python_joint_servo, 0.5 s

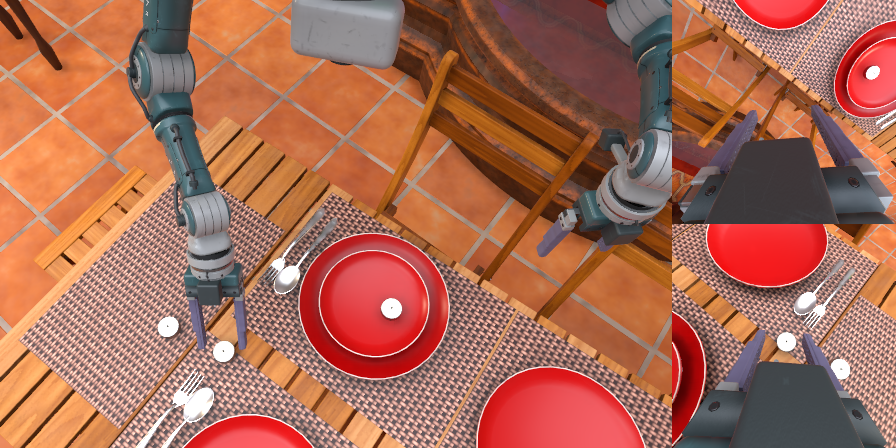R joints 16 22 -28 71 8 -44 33, 449 -243 788, 61 -6 -79, -10 -99 -1, 54. L joints 61 47 -60 75 69 -92 23, 397 295 941, 0 0 -100, 0 -100 0, 80. Torso joints 629. Camera 654 -75 1636, -42 4 -91, 10 100 0
right.servo_j([0.279, 0.392, -0.482, 1.245, 0.140, -0.761, 0.576])
right.gripper.move(0.054)
left.servo_j([1.058, 0.816, -1.050, 1.308, 1.206, -1.603, 0.395])
left.gripper.move(0.080)
torso.move(0.629)

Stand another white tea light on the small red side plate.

right.servo_j([0.282, 0.386, -0.476, 1.218, 0.123, -0.747, 0.583])
